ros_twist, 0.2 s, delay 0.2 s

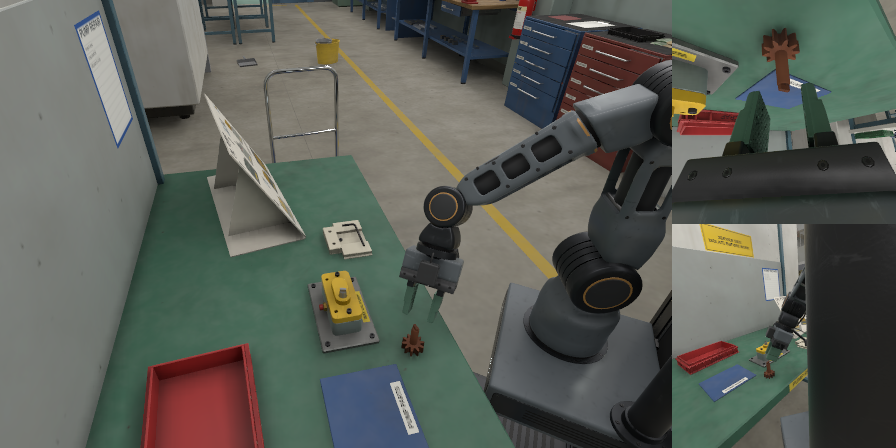R 325 191 88, 1 50 -87, -100 0 -1, 34. Base. Camera 241 696 633, 36 -72 -59, -90 -44 -1

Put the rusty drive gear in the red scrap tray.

twist: {linear: {x: -0.003, y: 0.037, z: -0.070}, angular: {x: 0.00, y: 0.00, z: 0.00}}
gripper: {position: 0.034}
cmd_vel: {linear: {x: 0.000, y: 0.000}, angular: {z: 0.00}}
